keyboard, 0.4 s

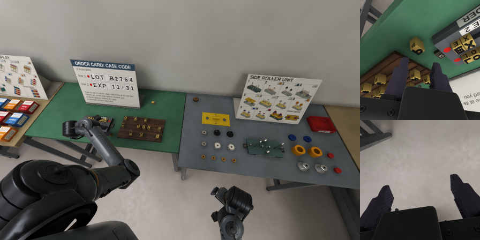R 201 744 6, 0 100 0, 74 0 -67, 94. L -455 742 375, 25 88 40, -55 -21 81, 37. Base. Head 42 59. Camera 1666, 0 85 52, 100 0 0

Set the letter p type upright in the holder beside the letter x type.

L> a5 f12 w2 k14 e29 j17
